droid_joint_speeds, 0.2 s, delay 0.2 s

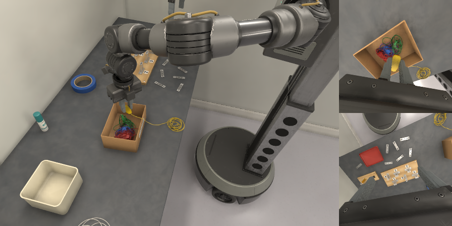R joints 128 -18 -125 76 -50 46 -171, 511 89 332, 0 0 -100, 0 100 0, 110. L joints 100 52 -123 80 -66 11 -92, 539 492 130, -1 0 -100, -51 -86 0, 19. Torso joints 838. Camera 212 991 790, 20 -62 -76, -93 -37 6

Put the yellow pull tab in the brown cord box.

[0.00, -0.01, -0.01, -0.01, 0.00, 0.01, 0.00, 0.00, 0.00, 0.00, 0.00, -0.02, 0.00, 0.01, -0.02, 1.00, 0.000]
